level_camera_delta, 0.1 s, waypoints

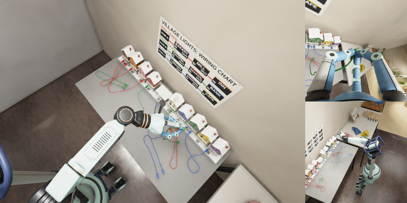R 156 666 130, 94 32 -10, 5 -44 -89, 4, tips 0 -12 145, 3 2 142, -11 8 145. Base. Camera 1247, 5 93 35, 100 -5 0

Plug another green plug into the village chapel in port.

R500420500497484493496t500513493i496498498m514485488 B500500500
